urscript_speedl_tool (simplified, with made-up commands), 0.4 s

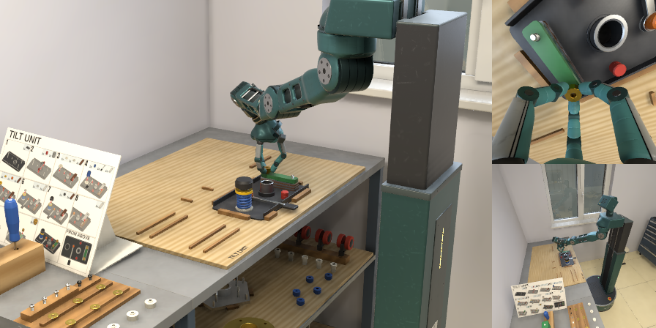R 65 779 2226, 0 100 0, -100 0 4, 18, tips 0 -18 152, 15 8 151, -15 9 152. Base. Camera 1629, 0 33 95, 100 0 0

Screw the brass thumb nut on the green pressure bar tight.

speedl(in_tool([-0.001, 0.001, 0.001, 0.01, 0.02, -0.37]), a=5)
rq_move(218)
set_thumb([0.000, -0.071, 0.040])
set_index([0.078, 0.044, 0.058])
set_middle([-0.083, 0.052, 0.064])
set_base([0.000, 0.000, 0.000])
